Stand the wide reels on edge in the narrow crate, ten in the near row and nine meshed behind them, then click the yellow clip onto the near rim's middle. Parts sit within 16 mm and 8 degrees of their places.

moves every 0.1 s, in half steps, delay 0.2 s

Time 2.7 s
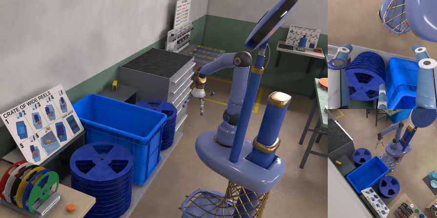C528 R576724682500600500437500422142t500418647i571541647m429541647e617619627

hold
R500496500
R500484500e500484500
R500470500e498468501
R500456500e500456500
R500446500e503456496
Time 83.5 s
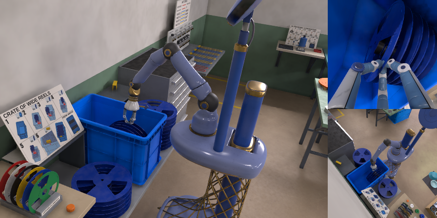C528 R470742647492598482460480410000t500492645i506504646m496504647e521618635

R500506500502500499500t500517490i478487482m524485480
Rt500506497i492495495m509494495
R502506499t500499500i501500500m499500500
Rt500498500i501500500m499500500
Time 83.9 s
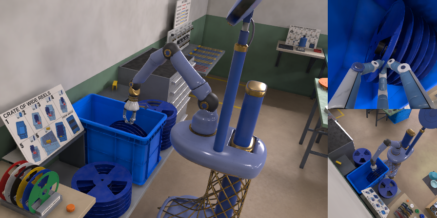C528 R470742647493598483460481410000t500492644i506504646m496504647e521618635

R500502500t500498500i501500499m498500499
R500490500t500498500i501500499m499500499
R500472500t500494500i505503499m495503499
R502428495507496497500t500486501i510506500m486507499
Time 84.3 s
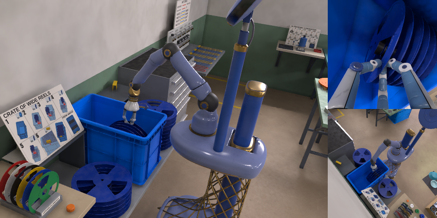C528 R470743647493598483460481410003t500489645i508505646m493506647e521618635

R506388482517490493500t500486501i511506501m487506500
R512384452525476492500t500493501i508504501
R516406424533466491500t500500501
R512442393537460491500
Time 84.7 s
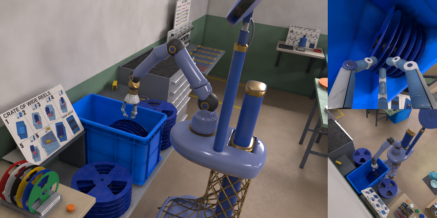C528 R471729646495599488463487408024t500477646i516510646m484510646e526610627

R508472369538458493500
R505490355537460495500
R504494353536460498500
R506494352537462500500
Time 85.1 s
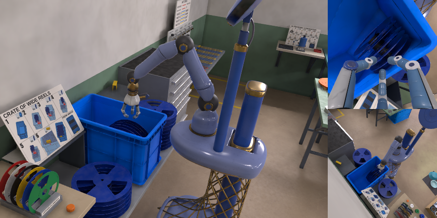C528 R473715622499599516492516402030t500477647i520511647m480512647e534601607

R509496354536462504500e509510401
R507500354535460507500
R511508359536460509500
R522532376538460513500
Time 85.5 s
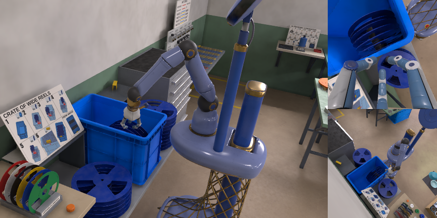C528 R474714593489591540518541411030t500477647i520511647m480512647e537601587

R535556392537460517500
R547576409534460519500
R554588421533460521500
R554592428531458524500
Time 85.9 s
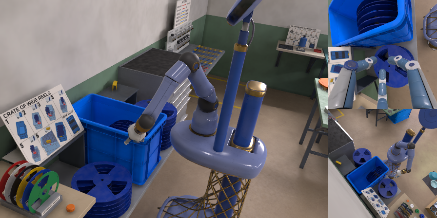C528 R479722568467575557536566433030t500477647i520511647m480512647e538608566

R554594428530458526500
R554596428527460528500
R552602433525460529500
R543614447522464528500
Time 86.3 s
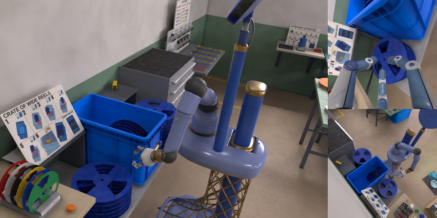C528 R489740552438554557538584462030t500477647i520511647m480512647e546627539

R534628467517468525500
R524640484514474522500
R512640497510478520500
R490620508508484514500
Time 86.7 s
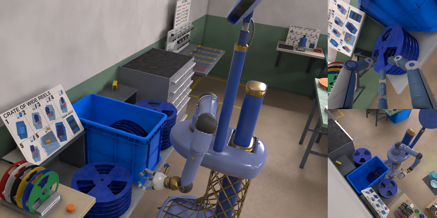C528 R496760541419534547528594482030t500477647i520511647m480512647e561660521

R470590517506488508500
R459554521504490505500
R458526519
R475508513
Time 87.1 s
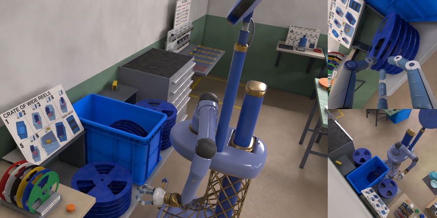C528 R495785541410520539518598492030t500477647i520511647m480512647e566692521

hold
R498498501
hold
hold
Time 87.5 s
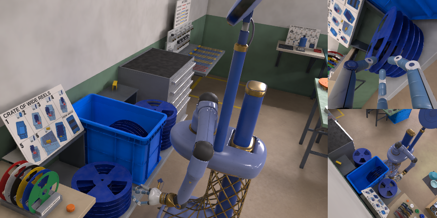C528 R489788544409519536518598493030t500477647i520511647m480512647e564697522

hold
R485500506t500505500i496497500m504497500
R470500510
R463500515t500505500i496497500m504497500
R463500515t500505500i495498500m505497500
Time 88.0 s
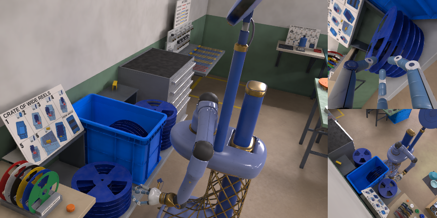C528 R489788544409519536518598493030t500477647i520511647m480512647e563697522

R467500514t500505500i495498500m505498500
R472500511t500505500i495498500m505498500
R482498508t500505500i495497500m505497500
R489498505t500505500i495497500m505497500
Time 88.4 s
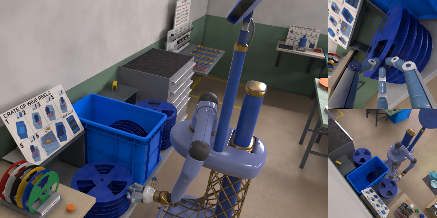C528 R480788547409519537518598493015t500485647i514508647m486508647e559698523

Rt500501500i495497500m505497500
Ri495497500m505497500
Ri495497499m505497499
Rt500516492i483490488m517490488
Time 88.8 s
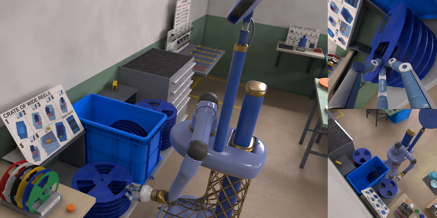C528 R478788548409519537518598493005t500489647i508505647m491505647e557698524

R500496500t500529481i469481469m532481469
R499482498499500498500t500537470i461477452m539477452
R500462496498500496500
R500436494498502494500i462477454m538477454
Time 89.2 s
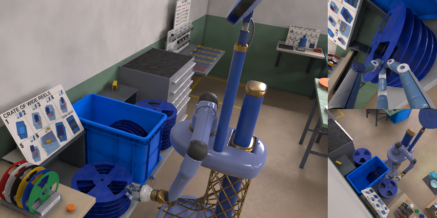C528 R478788548409519537518598493000t500491646i505504646m495504646e557698524

R499412492497504493500t500534472
R492388486493510488500
R487372479491516484500
R479364474490522480500m538477455
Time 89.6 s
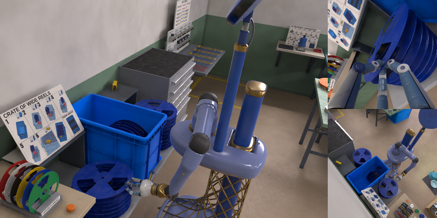C528 R477776547410524537522597491000t500493645i504504646m495504646e558683521

R474364474489524479500
R470362474487526479500
R467362477487528479500
R464362480485530480500
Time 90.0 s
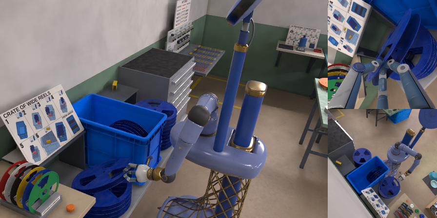C528 R474749542420540546534592480000t500492645i504504646m495504646e551648526

R463362483483530481500
R462362487483528481500
R462362492482528482500
R460362497480530482500
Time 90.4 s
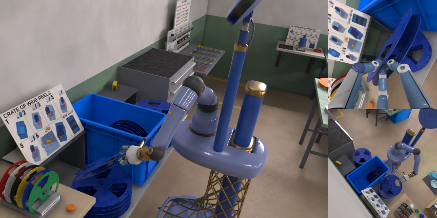C528 R468722539438557554542582462000t500492645i504504646m495504646e543624543

R458364504478532483500
R455370517475532482500
R453380528473534483500
R454394541472534485500
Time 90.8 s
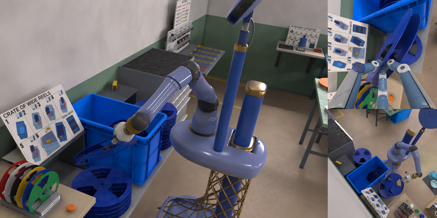C528 R461694538459573555542569441000t500492645i504504646m495504646e538614557

R455404549472534485500
R459412558471534488500
R462416565470536491500
R470422573469536493500
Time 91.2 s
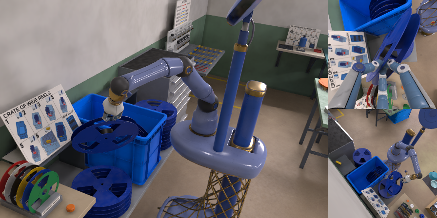C528 R453672545481587546533550420000t500492645i504504646m495504646e530614565

R477426581469534493500
R487436599470534495500
R496444616471536497500
R508452629474536500500
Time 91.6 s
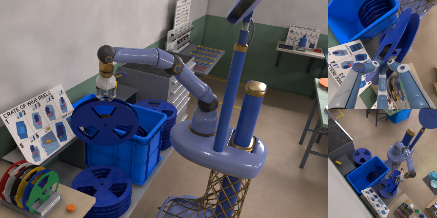C528 R447656559496596527513528405000t500492645i504504646m495504646e521616576

R516460632477534501500
R525468633477530503500
R529474633480526504500
R537480632486518504500
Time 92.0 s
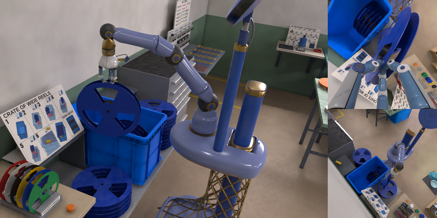C528 R448646584501600508488508401000t500492645i504504645m495504646e523609593

R543488629490512502500
R547494630492510501500
R547498630494508500500
R549500629494508502500e526490532
